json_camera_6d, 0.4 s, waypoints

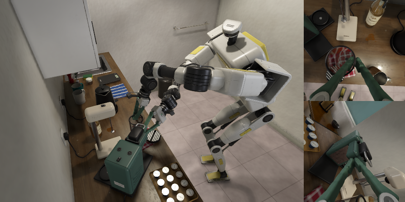R -43 164 982, -59 63 -51, -39 -77 -50, 0. L -103 99 1139, -34 82 46, -31 -57 76, 2. Camera 916, -2 -79 -61
{"right": {"position": [-0.043, 0.164, 0.982], "rotation": [0.706, 0.093, -0.702, -0.394, -0.772, -0.498], "gripper": 0.000}, "left": {"position": [-0.103, 0.099, 1.139], "rotation": [-0.885, -0.116, -0.452, -0.314, -0.567, 0.761], "gripper": 0.002}}

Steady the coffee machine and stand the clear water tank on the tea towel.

{"right": {"position": [-0.042, 0.164, 0.981], "rotation": [0.706, 0.093, -0.702, -0.394, -0.772, -0.498], "gripper": 0.000}, "left": {"position": [-0.102, 0.102, 1.140], "rotation": [-0.882, -0.114, -0.457, -0.322, -0.563, 0.761], "gripper": 0.000}}
